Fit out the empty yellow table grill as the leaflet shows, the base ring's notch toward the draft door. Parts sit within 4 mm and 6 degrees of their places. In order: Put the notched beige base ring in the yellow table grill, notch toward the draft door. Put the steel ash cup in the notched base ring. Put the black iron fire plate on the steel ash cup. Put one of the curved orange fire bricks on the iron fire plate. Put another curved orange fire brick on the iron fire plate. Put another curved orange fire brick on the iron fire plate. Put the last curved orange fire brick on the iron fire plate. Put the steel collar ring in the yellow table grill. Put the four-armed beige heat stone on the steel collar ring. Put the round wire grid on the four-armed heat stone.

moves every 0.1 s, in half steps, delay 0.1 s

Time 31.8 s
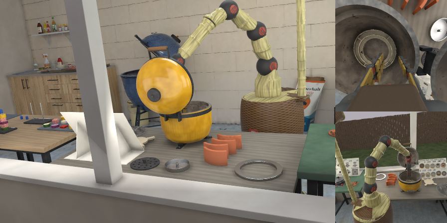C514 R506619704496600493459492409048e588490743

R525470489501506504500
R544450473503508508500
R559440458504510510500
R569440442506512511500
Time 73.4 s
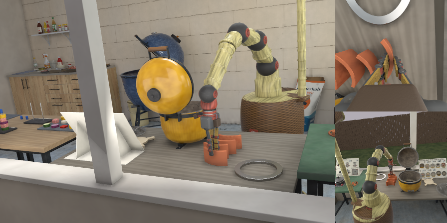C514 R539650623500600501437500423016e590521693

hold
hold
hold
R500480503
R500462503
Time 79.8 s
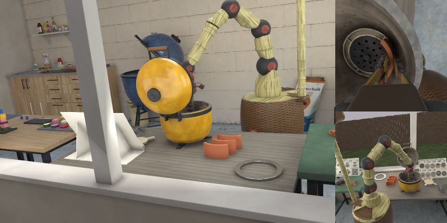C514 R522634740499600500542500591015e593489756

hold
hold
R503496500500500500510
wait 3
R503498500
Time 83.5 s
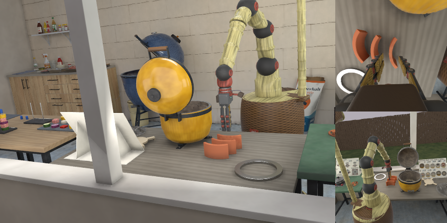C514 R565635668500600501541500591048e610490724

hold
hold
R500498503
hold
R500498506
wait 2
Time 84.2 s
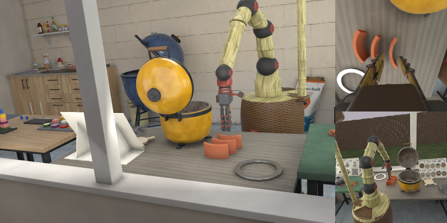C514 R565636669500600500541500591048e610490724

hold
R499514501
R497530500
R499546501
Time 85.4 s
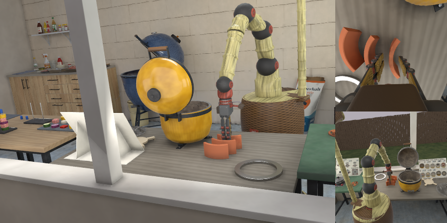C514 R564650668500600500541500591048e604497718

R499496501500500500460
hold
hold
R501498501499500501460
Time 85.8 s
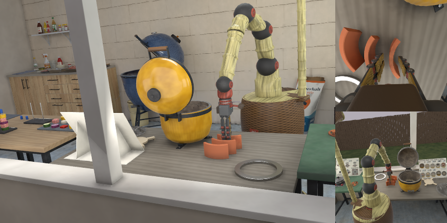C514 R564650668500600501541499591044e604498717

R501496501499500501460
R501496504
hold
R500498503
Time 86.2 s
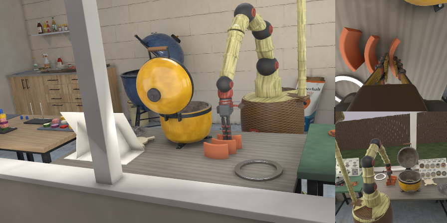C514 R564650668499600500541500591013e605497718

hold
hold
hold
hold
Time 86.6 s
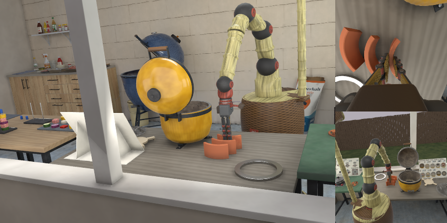C514 R564650668499600500541500591013e605497718

R500482503
R500462503
R499434501499498499500
R499412507500492497500
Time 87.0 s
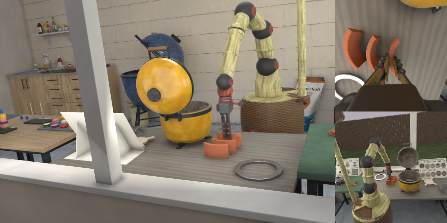C514 R564644668500600500540500592013e607494721

R493392510500480500500
R487384516500468500500
R482384521500456500500
R477388528501448499500
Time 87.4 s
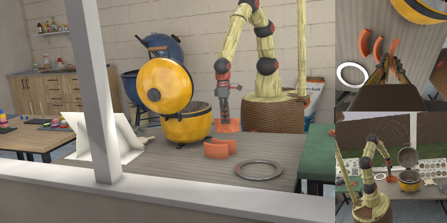C514 R562622671500600499520501598013e614484732

R470392535501442499500
R462396541500438500500
R455406551501434501500
R448418561501432501500
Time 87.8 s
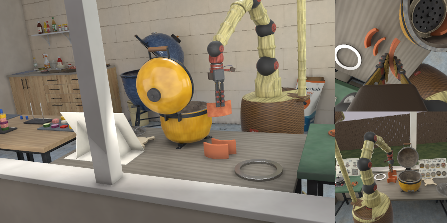C514 R555601679500600499477501597013e619477742

R438436571501432501500
R432456579503434500500
R428482586504434501500
R432510588503436503500
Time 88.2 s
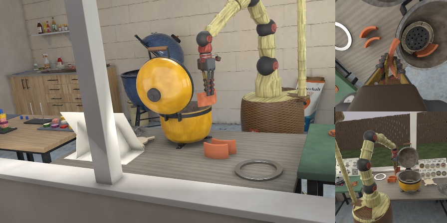C514 R544592692500600500439500579013e619476747

R448544581500440500500
R465572569499448499500
R482596549500462500500
R492604531500474500500
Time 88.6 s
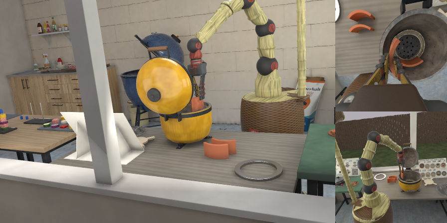C514 R533606708501600499412501547013e610479749

R499602516
R501590507
R503568503500498503500
R503546503
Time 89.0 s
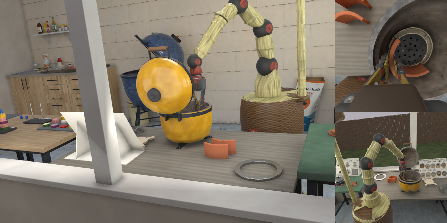C514 R532625710501600499409501542013e601485745

R503522503
hold
hold
hold
hold
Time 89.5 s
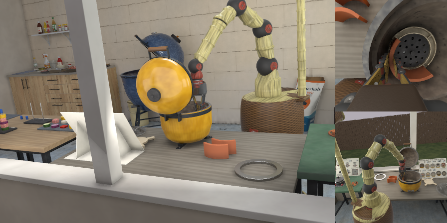C514 R533629710500600499409501542013e600487745

hold
hold
R503494500
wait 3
R501498501
R503502500501500501500
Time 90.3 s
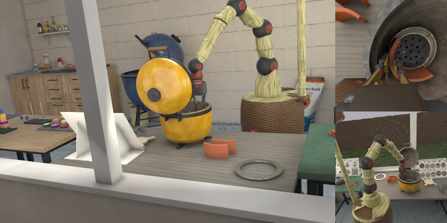C514 R533629710500600499409501542013e600487744

R503506500
R503508500501500501500
R503508500
R503506500
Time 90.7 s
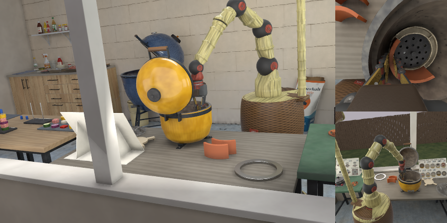C514 R533631709500600500409500542013e599488743

R501506501
R501506501
R500508500
R500508500
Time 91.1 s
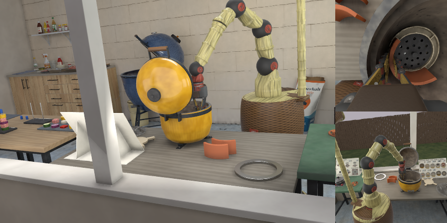C514 R533633709500600500409500542013e598489743

R501504501
R501496501
hold
hold
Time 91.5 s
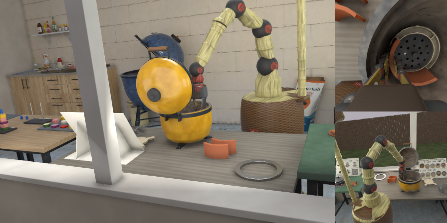C514 R533634709500600500409500542013e598489743

hold
hold
hold
R501498501500500500511
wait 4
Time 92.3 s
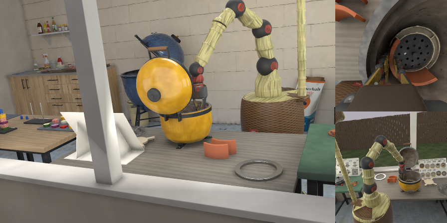C514 R533634709500600500409500542018e597489743

R501496501
hold
hold
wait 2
R501482501
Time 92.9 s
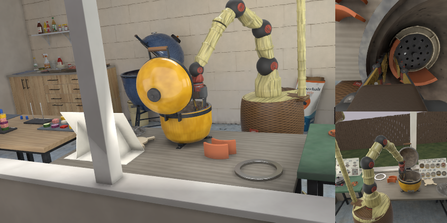C514 R533633709500600500409500542024e598489743

R501464501
R501438499
R503424497500504500500
R500418489500510500500
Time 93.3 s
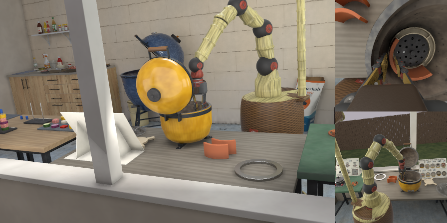C514 R533623709499600500410499543024e603484745

R501424482500516500500
R503434469500524500500
R507446459500532500511
R514458441500544500500
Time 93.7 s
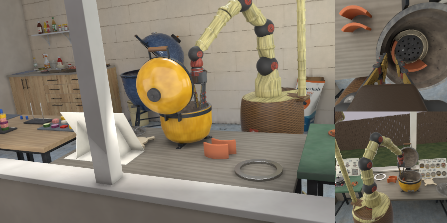C514 R534609703499600500418499557024e609480746

R524468422500554500524
R531484409500560500500
R534496404499564499500
R533510402499564499500
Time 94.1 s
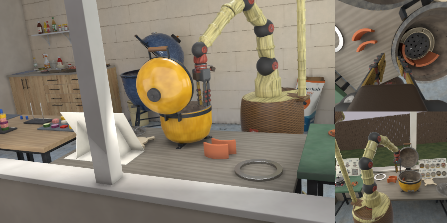C514 R539606685499600501448499586046e610481739

R527518402499564499500
R521526405499564499500
R516530408497564500500
R508536412497564500500
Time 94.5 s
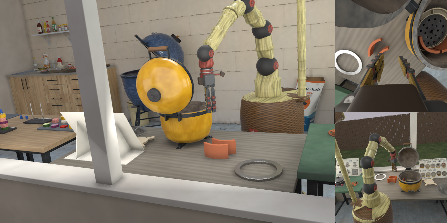C514 R544611664500600502492498600048e606486728

R503540415497564500500
R496550417497564500500
R493558422497560500500
R493570442497546500500
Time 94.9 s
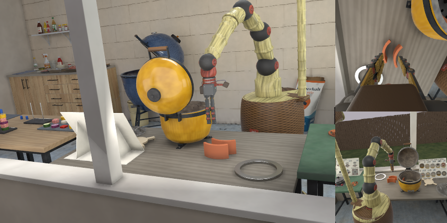C514 R544621646501600501536498593048e600496714

R494572466497528503500
R499562487497514503500
R500542497
R500522503497502500500
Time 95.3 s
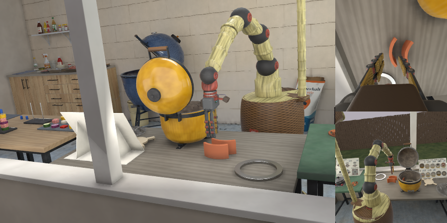C514 R543634641500600501549499587048e597504708

hold
hold
hold
hold
hold
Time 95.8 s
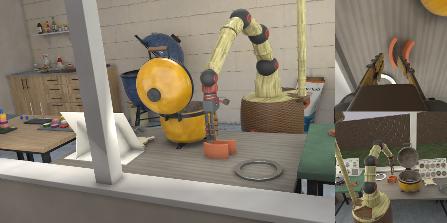C514 R543636641500600500549500587048e596504707

R499496504
hold
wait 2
R500512503
R500530503
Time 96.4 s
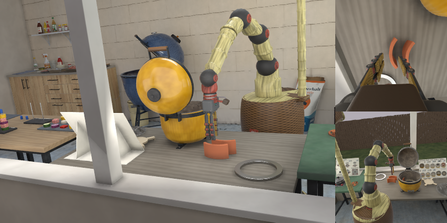C514 R543636641500600500549500587048e596504707

R500548503
R499552501
R500548503
R500536503
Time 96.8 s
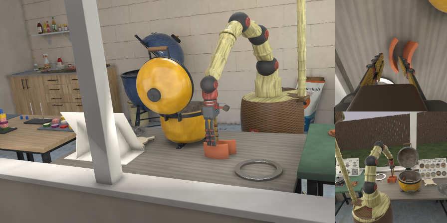C514 R543646641500600500549499587048e593510704

R501520504
hold
hold
R500496503500500500460
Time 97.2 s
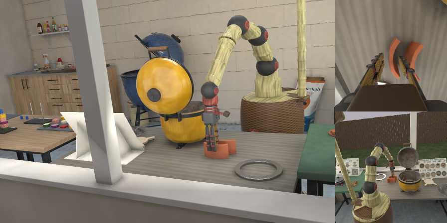C514 R543650641500600500549500587048e593512703

R501496501500500500460
R500496500500500500460
hold
R500498503
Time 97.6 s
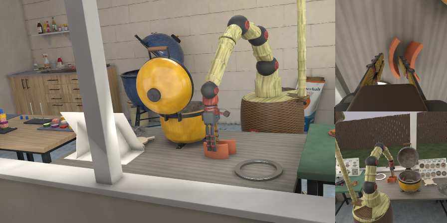C514 R543650641500600500549500587047e593512703

R501498504500500500460
R501498504500500500461
R500496503
hold
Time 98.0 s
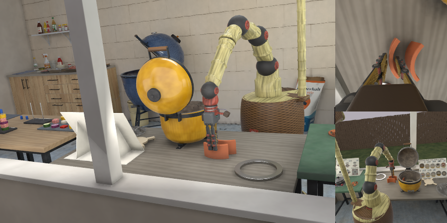C514 R543650641500600501549499587017e593512703

hold
hold
hold
hold
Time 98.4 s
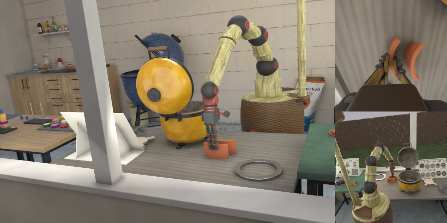C514 R543650641500600501549499587013e593512703

hold
R500480503
R500458503
R500428506499498501500
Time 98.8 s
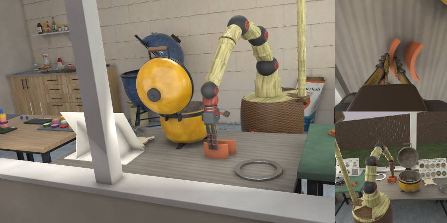C514 R543650641500600501549499587013e593511703

R500406511499496501500
R501392524499494504500
R501386535499494507500
R499388547497492508500
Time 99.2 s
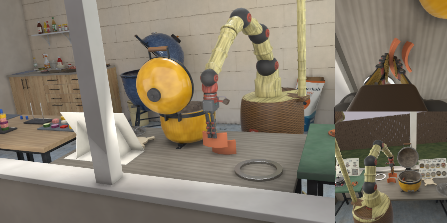C514 R543630644497600499546502589013e600498713

R496390555500488508500
R490396564500486508500
R483402568501488507500
R470412575503488503500
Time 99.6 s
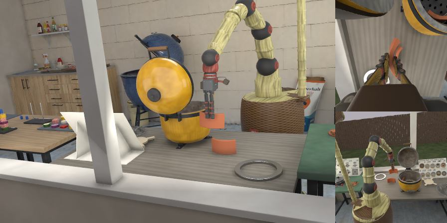C514 R542608656491600497539506592013e609485728

R458422579503488500500
R442438583504490496500
R432452588504492493500
R424468588504494493500
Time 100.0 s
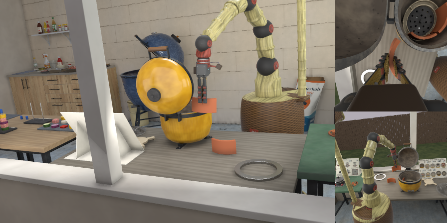C514 R533594672492600498532504595013e609481737

R421482588504496493500
R419502586504500493500
R419520581504506493500
R428548566501512496500
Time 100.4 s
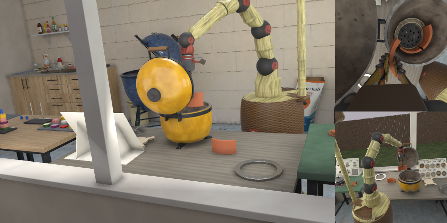C514 R516592689498600500530501595013e598484740

R439574552501516499500
R456594535500516500500
R472602520499512501500
R487602510500506503500
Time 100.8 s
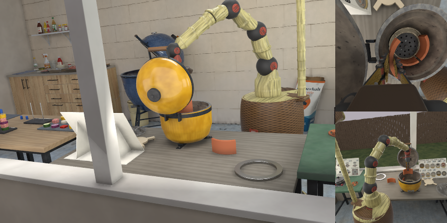C514 R504609699501600500540500592013e586492739

R497592503
R503570500
R504548499
R503520500
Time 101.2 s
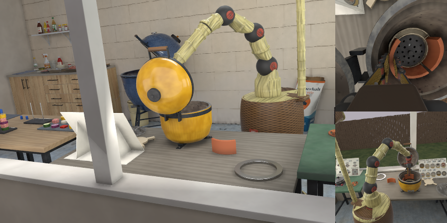C514 R502627699500600500541500591013e581498737

hold
hold
R503496500500502500500
hold
